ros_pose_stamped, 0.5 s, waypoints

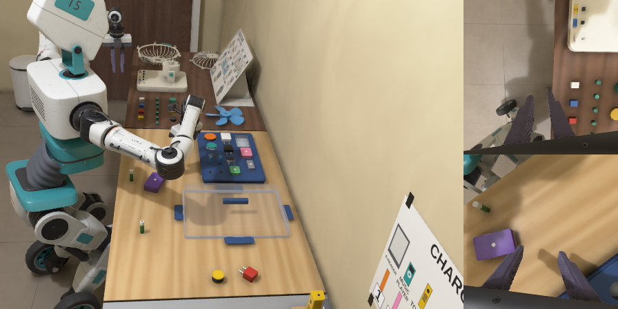R 353 -264 69, -15 19 -97, 94 32 -8, 66. L 400 400 162, 0 0 -100, 95 -31 0, 26. Base. Camera -403 -1572 1091, 52 66 -55, 82 -56 10
right_pose: {position: {x: 0.3528, y: -0.2641, z: 0.0691}, orientation: {x: -0.581, y: -0.805, z: -0.033, w: 0.117}}
right_gripper: {position: 0.0659}
left_pose: {position: {x: 0.4002, y: 0.3996, z: 0.1618}, orientation: {x: 0.808, y: 0.589, z: 0.002, w: 0.001}}
left_gripper: {position: 0.0257}
base: {forward: 0.0000, left: 0.0000, turn_left: 0.000}

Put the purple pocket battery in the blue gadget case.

right_pose: {position: {x: 0.2556, y: -0.2935, z: 0.0613}, orientation: {x: -0.420, y: -0.888, z: -0.072, w: 0.171}}
left_pose: {position: {x: 0.4003, y: 0.3997, z: 0.1618}, orientation: {x: 0.808, y: 0.589, z: 0.003, w: 0.000}}
base: {forward: -0.0001, left: 0.0000, turn_left: 0.000}
